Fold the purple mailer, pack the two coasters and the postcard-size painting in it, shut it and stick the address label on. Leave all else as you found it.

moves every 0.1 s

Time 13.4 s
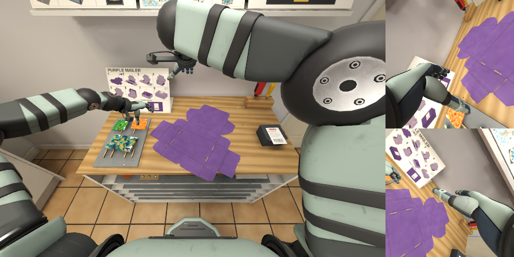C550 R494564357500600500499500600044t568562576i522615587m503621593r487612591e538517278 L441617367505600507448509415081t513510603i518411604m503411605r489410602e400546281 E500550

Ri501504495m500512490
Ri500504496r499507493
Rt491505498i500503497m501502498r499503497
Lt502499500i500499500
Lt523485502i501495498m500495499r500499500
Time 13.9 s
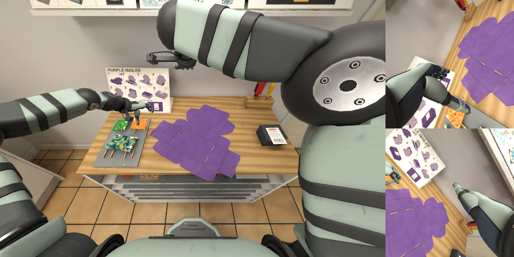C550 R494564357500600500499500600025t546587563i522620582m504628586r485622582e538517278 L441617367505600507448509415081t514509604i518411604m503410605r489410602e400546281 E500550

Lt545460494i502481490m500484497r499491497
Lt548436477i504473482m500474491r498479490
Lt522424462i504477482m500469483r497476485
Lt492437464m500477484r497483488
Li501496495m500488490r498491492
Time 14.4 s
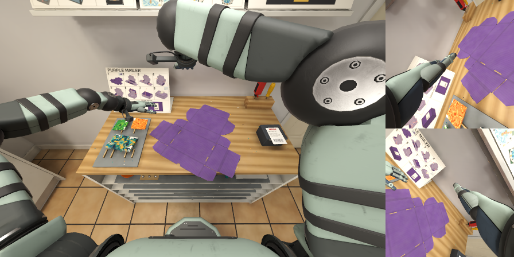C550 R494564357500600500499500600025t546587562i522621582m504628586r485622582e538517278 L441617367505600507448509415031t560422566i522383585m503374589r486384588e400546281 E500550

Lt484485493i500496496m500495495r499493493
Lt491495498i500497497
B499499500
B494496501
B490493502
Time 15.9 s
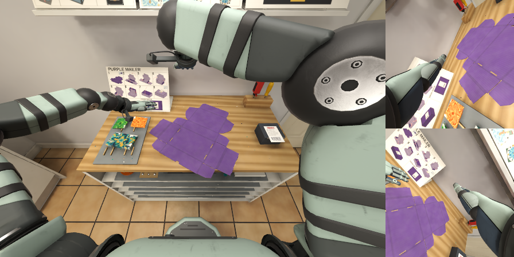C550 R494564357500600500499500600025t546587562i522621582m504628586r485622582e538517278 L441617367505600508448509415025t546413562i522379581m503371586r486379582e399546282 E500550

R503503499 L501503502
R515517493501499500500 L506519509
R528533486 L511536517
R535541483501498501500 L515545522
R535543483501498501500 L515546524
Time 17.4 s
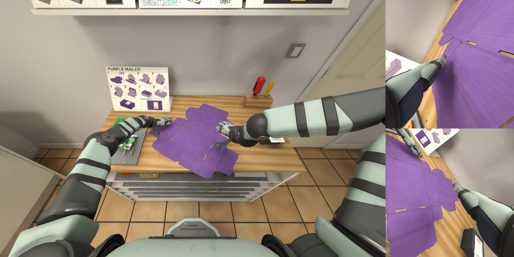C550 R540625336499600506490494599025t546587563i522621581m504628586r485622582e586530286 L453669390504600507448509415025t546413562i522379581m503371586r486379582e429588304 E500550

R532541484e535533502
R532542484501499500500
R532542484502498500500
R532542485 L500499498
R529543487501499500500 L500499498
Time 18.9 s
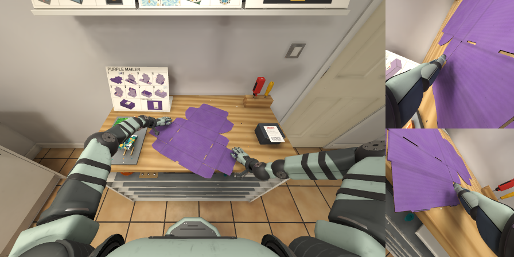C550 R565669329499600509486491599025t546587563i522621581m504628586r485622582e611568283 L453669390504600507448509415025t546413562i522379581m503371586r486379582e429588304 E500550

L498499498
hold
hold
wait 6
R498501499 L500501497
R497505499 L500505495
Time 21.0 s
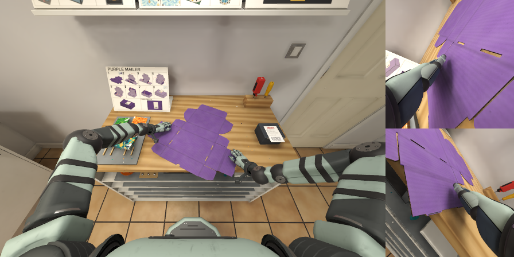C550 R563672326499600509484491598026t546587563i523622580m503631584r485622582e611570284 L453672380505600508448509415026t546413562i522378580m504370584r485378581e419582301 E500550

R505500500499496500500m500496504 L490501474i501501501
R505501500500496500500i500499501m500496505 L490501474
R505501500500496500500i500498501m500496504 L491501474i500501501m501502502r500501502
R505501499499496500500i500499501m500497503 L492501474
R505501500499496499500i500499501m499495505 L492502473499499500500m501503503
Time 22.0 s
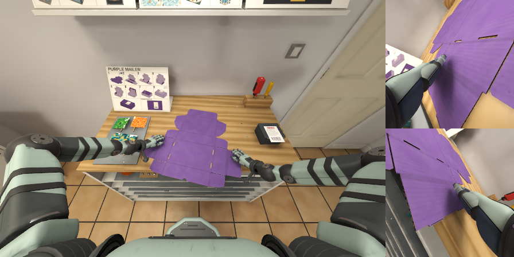C550 R568671328497600509468490594024t546587563i523620581m505628587r485622582e614569280 L445672351505600509449510414026t546413562i523379581m503370585r485379582e400573290 E500550

R506501500499497499500m497499499 L496502472m501503503
R505501500499497499500m497499499 L497502472m501504504r500501502
R505501500499497500500m498499498 L498502472m501504504r500499500
R506501500499497500500m498500497 L499502472
R506501501499496499500m498498499 L499502471498500501500m501502502
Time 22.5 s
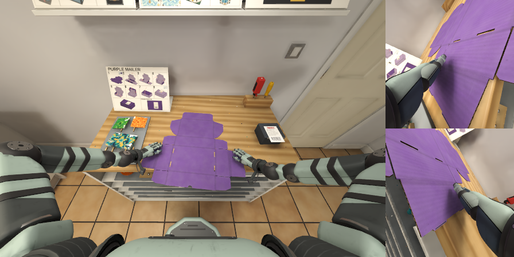C550 R570672328496600509461490592025t546587563i523620581m503629585r485622582e615568279 L444672337505599509450510414025t546413562i523380581m503372587r485378582e393572283 E500550

R505500501499496499500m499500497 L500502471
R503500500499497500500m499500499 L500503477m502502501
Rm500500499 L499502488m502502501
Rm501500503 Lm502502500
Ri500499502m502501502 Lm502501499
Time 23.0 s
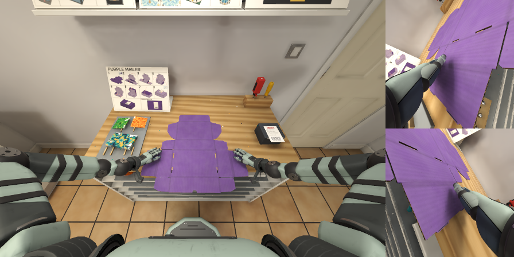C550 R572672329496600508457491590025t546587563i523621580m502629583r485622582e615567279 L444672329505600509451510414025t546413562i523380581m503371586r485378582e390572279 E500550

Lm502501498
Rm501499502 L499501499499500500500m502502500
Ri500500501 Lm502502500
Ri500499501
R500498501m501498502 L499498500m501501501
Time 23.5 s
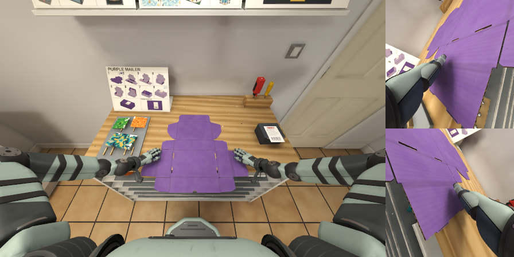C550 R572672329496600508457491590026t546587563i522621581m503630584r485622582e615567279 L444672328505600508451509413025t546413562i523379581m505372583r485378582e390572279 E500550

R500494502i500498502m501498503 L498493502i499501501m500501502
R502487492499496504500i499500500m500499502 L505483497500502500500
R505480473499489511500i500501498m499500500 L519470487501505499500m499500502
R508482455498484517500i500503496m500500499 L535470480502508499500
R511494447498482520500 L549484481502509499500i500499500m499500502
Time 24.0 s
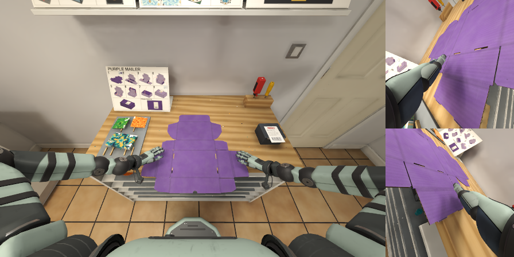C550 R574665318481598504447486583023t546587563i522618585m503628587r485622582e623565265 L452662324506599508445510417024t546413562i522380582m504372586r485378582e390566277 E500550

R513505446498482520500m500501499 L557496487501509499500e526504532
R513509446497482519500 L559501491501509499500m500499500
R511511446497484517500 L558502490501510499500i500500499m500499499
R509513446498488513500 L557501489502510498500
R505515457499493509500 L549500489502508498500i500499498
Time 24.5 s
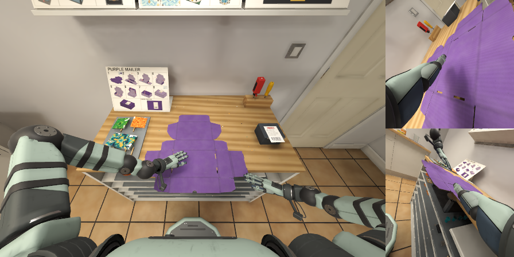C550 R578670289451587490431469566024t546587563i522618584m504629585r485622582e628573251 L483662318510599509431513429025t546413562i522380583m504372586r485378582e407569295 E500550

R502517479 L533500492501505499500i500499499
R501518495 L520500495500503500500i500498498
R499518501 L516500497500502499500
R498518501 L516501498501503499500i501498498e511507506
R499518500e492517521 L517501497501503499500
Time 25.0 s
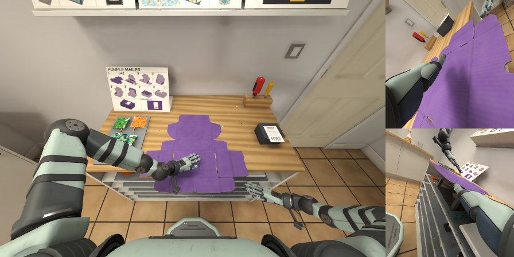C550 R579680284448585489431467564024t546587563i522619584m504629585r485622582e626583254 L497662316512599510426515434025t546413562i522379581m504371586r485378582e418571302 E500550

R499516501e491517521 L520500495501503499500
R497509509e492512517 L535503493501506499500i500499499
R496501519 L550508493501508499500
R496497524 L557516495501509499500
R497497522 L552523497501508499500
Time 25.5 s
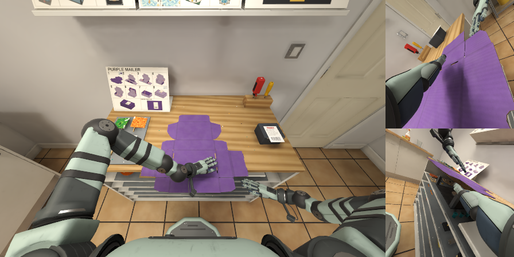C550 R578684290448585489431467564024t546587563i522619584m504629585r485622582e623588263 L516665314514599510420517442026t546413562i523378580m504371586r485378582e437577308 E500550

R497498513 L530521498501505499500
R498498504 L509515498
L497512498
L496511498
L496513498r500500499e499512498
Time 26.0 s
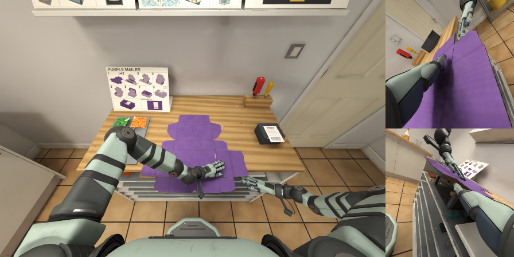C550 R577683296449585489431467564024t546587563i522619584m504629585r485622582e622588265 L527675313517598510417520447028t546413562i523377579m504368582r485377580e445585308 E500550

R501498500500499499500 L496514498i500501501m500502503r500501501
R504487503503499496500 L496512499m500505507r500503503
R506475505507498493500 Lr500503504
R504472505510497491500 Li500504505m499509511r500504505
R500474505511496489500i501502497e502465498 Lm499509511r500505506e503501500
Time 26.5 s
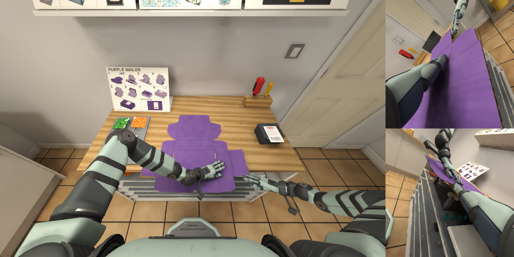C550 R580675298457590496426468559024t546587563i522619583m503628587r485622582e625578262 L527677314519597512418523447030t546413562i523375576m504366578r485374576e444588308 E500550

R496475505512496487500 L496508498i500505506m499510512r500505507
R491474507514495485500 Li500506506m499511512r500505507
R484475506511495486500m502503497 Li499506507m499511513r499506507
R477479503505497489500 Lm499511513r500509510
R471486500500499493500m503504495 L495509498497501505500i499506508m499512514
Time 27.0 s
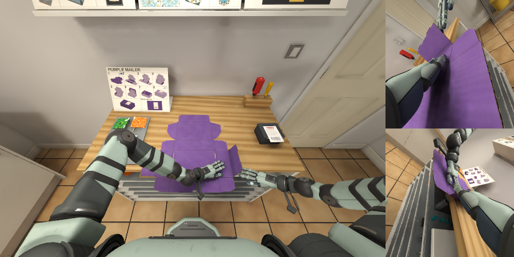C550 R574663301480597511415478548022t546587563i523619584m502624591r485622582e621559267 L527676314520597513418524447028t546413562i523377577m504367580r485376578e444588308 E500550

R469493500498500494500m503505495 Li500507508m499511512r500508509
R474498500497500495500m503505494 Lm499512513r500508509
R486500499m503505493 Li500508509r500509510
Rm503501498 Lm500513514
Rm503500499 Lm500514514r500509510
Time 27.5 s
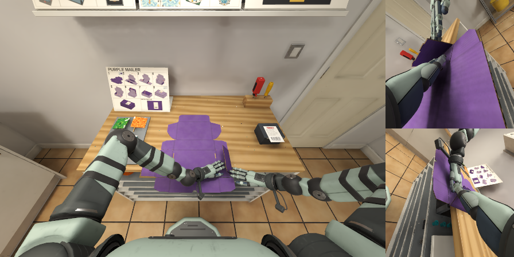C550 R565662300487599508414485549024t546587563i523619584m503629586r485622582e617556272 L528676314520597513418524448027t546413562i523378580m504369583r485377581e444588308 E500550

Rm503504494 Li499508509r500508509
Li499508508m500515514r500509509
R502496502m502504493 L494512497r500510509
R510487507m502500498 Lr500510509
R517480509m501502495 Lm499514513r500508507
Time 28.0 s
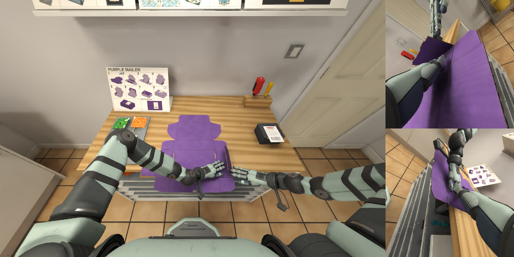C550 R567660301487599508414485549025t546587563i523619583m505630585r485622582e616553272 L528675314521597514418525448025t546413562i522380582m504371585r485379583e444588308 E500550

R520478506m500500498
R521480501i500502497m500503493
R523484494m499503493 Lm500515513
R520489492m499502495 L494507497
R510494495m498499502 L495495498r501508507
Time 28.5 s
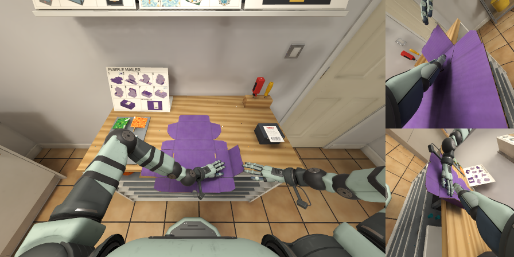C550 R579650301487599508414485549025t546587563i523619584m505631580r485622582e615543265 L528675314520597514418524448024t546413562i522381583m504371586r485380583e444587308 E500550

R489498503m499498505 L496486498m500515513r501506506
R461500511e497506511 L497482498i500503503m500513511r501503503
R441500515501500500500e494511521 L487481497497499501500i501496497r500496497
R435500516501501501500m500499501 L466482492497499498500i501494494m500499500r500493494
R434502515 L448487487496499495500i500495494m500491493e446492490
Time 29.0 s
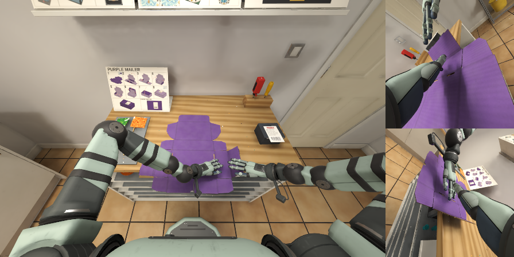C550 R558650306486599508415484549024t546587563i523619584m504629585r485622582e611545273 L520666312518598509418520447017t546413562i523382584m504386599r486382586e436578307 E500550

R433506512 L440495486496499494500m500489491r500497496e436500482
R434509508 L439500488496499494500m500491492e438503476
R435513504501501501500 L440501489496499494500m500493493e441501470
R435515502 L441501488496499494500
R435516501501501501500 L441502488496499494500
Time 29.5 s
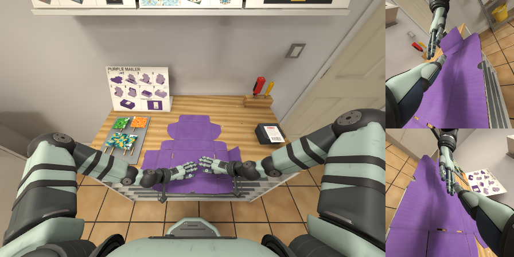C550 R523656311486599509415484550024t546587563i522619583m504629585r485622582e592556297 L489665305528596502421525443023t546413562i522382584m504372587r486379582e404577292 E500550

R435517501 L440501488496499494500
R436518502501501501500 L440501488496499494500
R437521502 L441501488496499494500
R440525502501500502500e449533510 L442501488496499494500e471494454
R453524502 L443502486496499495500e477497453
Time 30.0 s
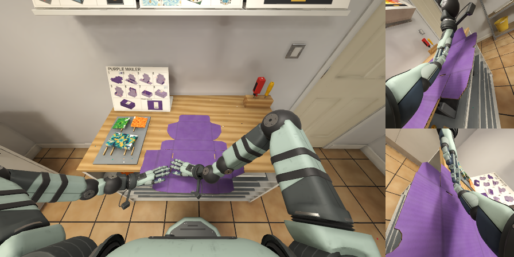C550 R489667312485598510416482551024t546587563i522619583m504629585r485622582e561570309 L457665299540592496426530440024t546413562i522382584m504372586r486379582e383573267 E500550

R478519501 L446503480496499495500
R497514500 L453506471496499494500
R504512499 L460512462495499494500
R505510498i500501499 L471517466496500496500
R504509499m500498503 L486517483498500498500
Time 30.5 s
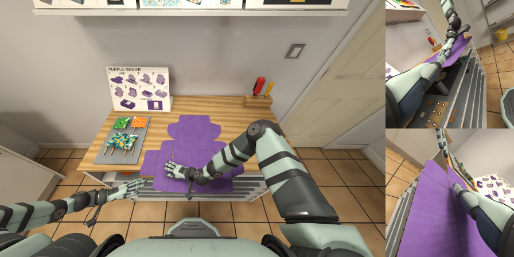C550 R482674313483598511416480551027t546587563i523621581m504631582r485623580e555578310 L433670285548587491430532436024t546413562i522382584m504372586r486379582e377576247 E500550

R504508499i500497503m500497504 L495517496
R504508499i500497503 L498517501499500500500
R504509499i500497502m500494507r501496504 L500517502499500500500
R504509499i500497503 L500516501499499499500e507514522
R505509498i500497503m499493508 L499516501e508517520
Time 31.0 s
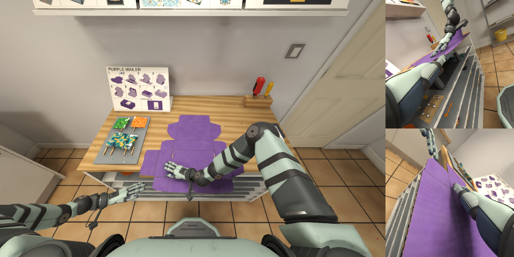C550 R482676313481597512417477551028t546587563i523623577m504633580r486625578e555580310 L431680284551586489431533435024t546413562i522381584m504372586r486379582e379583254 E500550

R505510498m499492510r500497504 L500515503e509515520
Rm499491511r500496505 L503507511500500500500
Ri499496505m499490512r499495506 L504500520
Ri499495506r499494507 L503497524
R504508498497500495500i499495507m498489513r499494508 L502494523501500501500
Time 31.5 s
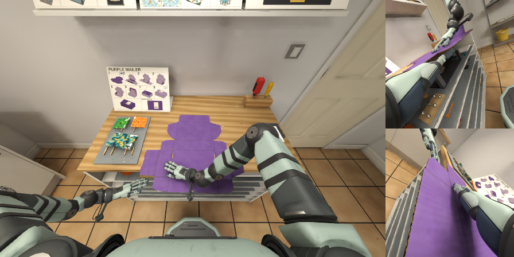C550 R482676313480597513417476551029t546587563i523624576m504634579r485625577e555581310 L432683291551585489432533435024t546413562i522381584m504372586r486379582e382588263 E500550

Ri499494507m498488514 L498484516504501504500
Ri499494508m498489513r500493508 L495474509507502507500
Rm499488513r500492510 L498471506510503510500
Ri499494507m499487514r500491510e498499500 L502472506512504512500e498463498
Ri499493509m499486514r500491510 L508473506514505514500i501498497m500497496e504462507
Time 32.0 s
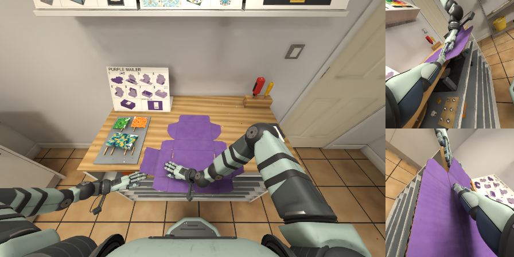C550 R482676314480597514418475551028t546587563i522623579m504632581r485624580e556582310 L430672297537593500424531443022t546413562i522381584m502376590r486379582e380573261 E500550

Ri500492509m499485515r500490510 L513473507514506515500m502496496
Rm499485515 L520476505509504513500m502494494
Rm499485514 L526481502503501509500m503492493
Rm499485514 L530490500499500507500
Ri499493507m499484514r500492508 L531496500497500506500m504494493
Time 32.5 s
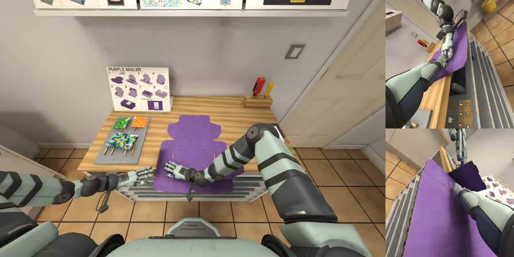C550 R482675314479597514418475551025t546587563i523621581m504630584r485622582e556581310 L439662300516598510416519450024t546413562i523381584m502372587r486379582e385558268 E500550

L521500500m503496494
Rm499484514r501492508 L509500500499501501500m503497496
hold
Rm498484515 L501500499m502499498
Lm501500500
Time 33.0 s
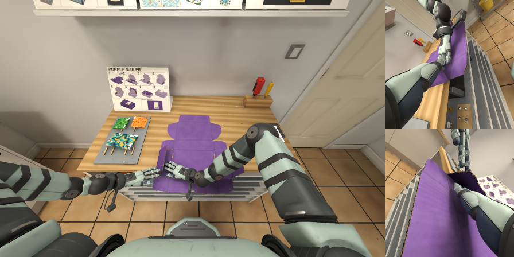C550 R481675314479597514418475551025t546587563i523620582m504629585r485621582e556581310 L444662299513599508415515450026t546413562i523381584m504368581r486379582e387557271 E500550

L501499501
Ri499494506r500493507 L493487513501501500500
L483473528503502500500m501501502
Rm499483515 L485468541503502500500m500502503
L494471549503501499500i500498498m499503504
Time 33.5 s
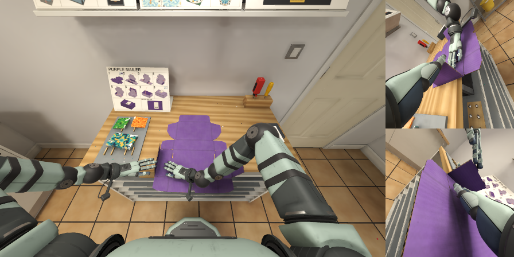C550 R481675314479597514418475551025t546587563i522620582m504630585r485621582e556581310 L439653310514598511414518452026t546413562i523381584m505368583r486379582e389549270 E500550

L500479555503501499500i500498497
R507512497r501493507 L502486557503502499500
R506503498m499482516 L501494559503502499500m499500500
R505491499 L498500560504501499500m499500500
R504484499i499496504r500495505 L496506559504501499500
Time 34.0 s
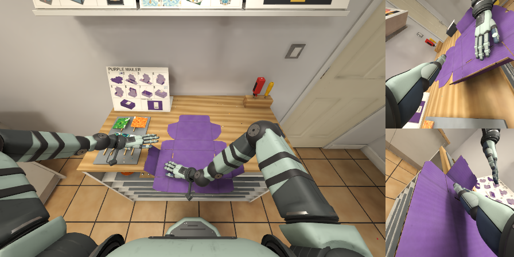C550 R482674313480597513417476551022t546587563i522618585m504627588r485619585e556578310 L439646338517597515413522455024t546413562i522381584m504371585r486379582e396552282 E500550

R504481497i500501499m498485512r500500499 L495511557504501500500
R513483489497498499500i501505495m499490507r500505495 L491522549504501500500
R523486479497495502500i501505495m500503498r500506494 L487534540505502499500
R528491475497494503500m501513490 L487545528505502499500
R528494475497494503500m501514488 L491550518504501500500e517576503
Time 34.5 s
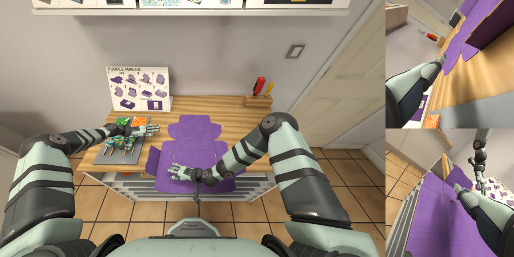C550 R488665307481598508415479548017t546587563i522620582m503614599r486620583e564570308 L435659365520596521412527460024t546413562i522381584m503371585r486379582e405580293 E500550

R529496475497493503500m501510491 L494539508503500500500e514558497
R531498475497493504500m501505494 L496518500
R532501475497494504500m500504495
R533504475496494504500 L501499498
R529512478496493504500m500502498
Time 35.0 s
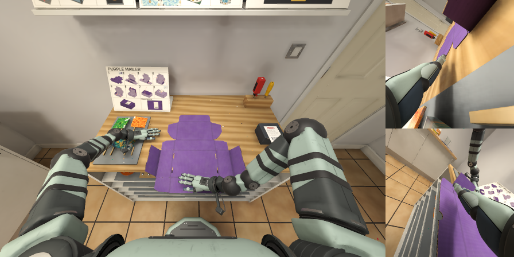C550 R504664294474597499411476538024t546587562i523620582m504628587r486621582e582573304 L432671369520595524412529461024t546413562i522381584m503371585r486379582e408594292 E500550

R524522482497493504500
R515522488498495503500
R507516494
R501511498
R500510498
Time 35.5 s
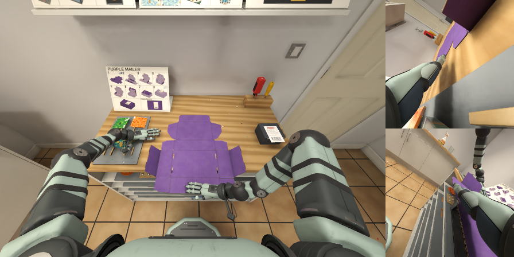C550 R513674287470595493409473532025t546587562i523620582m504629585r486621582e587581302 L432672369520595524412528461025t546413562i522381583m503371585r486379582e408594292 E500550

R500510498
R500510498
R500508499 L510499501500501500500
Rr500499502 L525500506501502501500
L535500510502503501500
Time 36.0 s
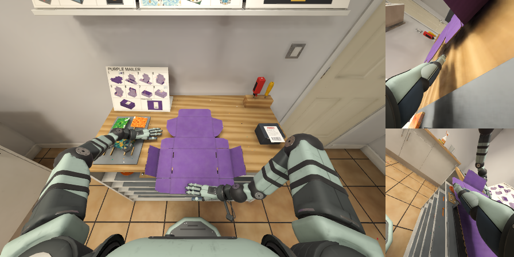C550 R513678287469595493409473532025t546587562i523620582m504629585r485623580e586585302 L437672371520595524412528462025t546413562i522381583m503371585r486379582e411594294 E500550

R501500499 L537500510501504501500
Rr499499501 L536500510501504501500
Rr499498502 L536500510502504501500
L527500506
hold
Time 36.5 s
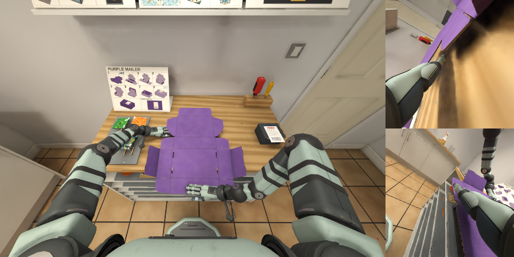C550 R513678287469595493409473532025t546587562i523620582m504629585r485621583e586585302 L455673376520595525409528469025t546413562i522381583m503371585r486379582e422597299 E500550

L503498499
Rr499500499
hold
Rr499500498
Rr499501498
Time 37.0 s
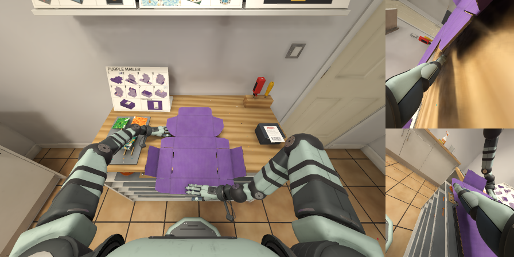C550 R513678287469595493409473532025t546587562i523620582m504629585r485620584e586585302 L456672377520595525409528469025t546413562i523380583m503371585r486379582e422597299 E500550

Rr499501497 L501498498
Rr499501497
Rr499502496
Rr499502495
Rr499503494
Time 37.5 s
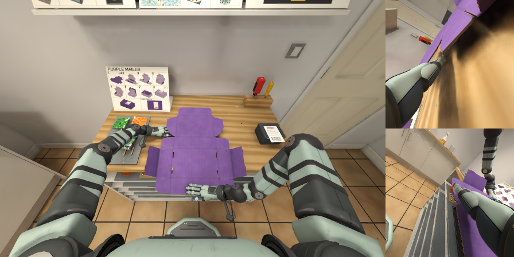C550 R513678287470595493409473532025t546587562i523620582m504629585r485622581e586585302 L456672377520595525409528469025t546413562i523380582m503371585r486379582e422597299 E500550

R500499499r500503493 Lr500499500
R500494499r501500500e504495499
R500488499r501499503 Lm500499499
R500487499r500498505
R503486501500501499500r500498503
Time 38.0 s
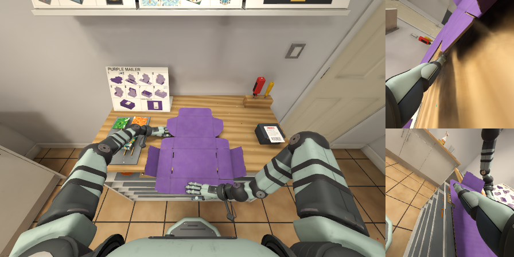C550 R513674287470595493409473532025t546587562i523620582m504629585r485623581e587582301 L456673377520595525409528469025t546413562i523380582m503370585r485378582e422597299 E500550

R512483511501506497500 Lm500501500r500501500
R519482521503510496500 Li500499498m500501501
R521487527503511495500 Lm500500499r500500499
R519492532503512494500 Lm501501500r500499499
R516496535504512494500
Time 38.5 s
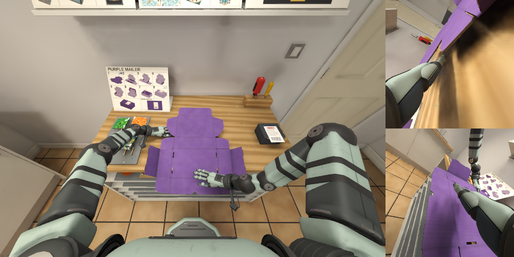C550 R522667301478597503415479548025t546587562i523620582m504629585r485621582e592571299 L456672377520595525409528469024t546413562i522381583m504372586r485378581e422597299 E500550

R515500534504512494500 Lm500501501
R513506533503512495500 Lm500499499
R511512528503511495500
R506514515 Lm500499500
R502513503
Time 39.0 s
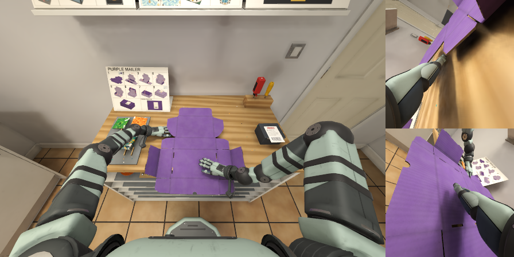C550 R528672315486598511422483560025t546587562i523620582m504630584r486622581e591570300 L456673377520595525409528469024t546413562i522381583m504371585r485378581e422597299 E500550

R502513498 Lm500501501
R502515497m499498503 Lm499500500
R503517497r500499502
R503517496i500498502m499495506r500499502 L502496500
Rm499493509r499497504 L508488503501500501500
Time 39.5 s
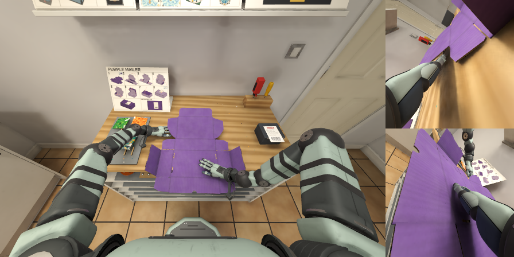C550 R528676316483598514423478560030t546587562i522625575m504635577r485627575e591577301 L456672377520595525409527469024t546413562i522381583m503372586r485378581e422597300 E500550

Ri500496505m499491511 L513481503502501503500m500499499
R502510496i500493508m499492510r500495507 L510477496502506503500m500499498
Ri500493509m500491511 L507475488502512503500t502500500
R502509495i501492510r500494508 L509476483503516503500i501498497m501499498e493472502
Ri501491511m500490512r500492509 L514479480504517504500t500499499e495473501
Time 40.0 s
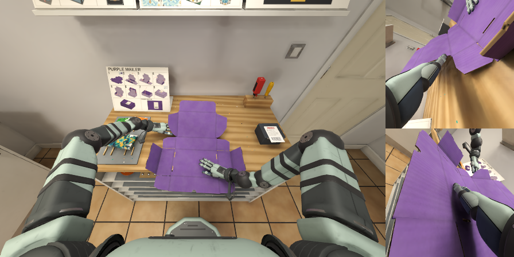C550 R528676316482597515424477560030t546587562i522624576m503634578r484626577e592578300 L461660373518594527404523486024t548413563i521382585m502372586r485378581e420582302 E500550

Rm500489513r501492510 L517487476505518505500t499499500i502497495m502499499
Ri501491511m501488513r501492509 L519495474504517505500i503496494
Ri501492509m501488513r501491510 L519503474501512506500
Ri501491510m501488514 L516506477499507508500i504496493
Ri501491510m500487514r501490511 L512506478496504509500i504496493
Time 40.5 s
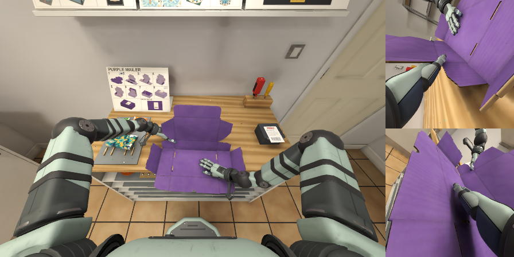C550 R528676317482597516424476560028t546587562i522623579m504632581r485624579e592578300 L469660362513596527401511507024t547413562i522381583m504371585r485378581e422571303 E500550

Ri501490511r501489511 L508505479494503507500i503497493
Ri501489511m500486515r501489511 L505505481494502504500
Rm500486515r501489511 L503506482494501502500t499500500i502500496
Rm500485515r501489511 L502508482495500501500i502499496
Ri501490510m500484515 L501509483495500500500i502499498
